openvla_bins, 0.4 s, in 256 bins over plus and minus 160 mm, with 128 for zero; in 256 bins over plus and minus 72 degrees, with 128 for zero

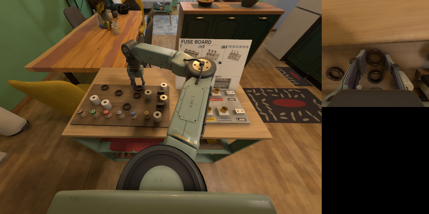R -147 -139 731, 0 60 80, 100 8 -6, 48. Base. Head 1 53. Camera 537, 0 -60 -80

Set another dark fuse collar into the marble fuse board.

145 101 88 128 128 128 86 128 128 128 128 128
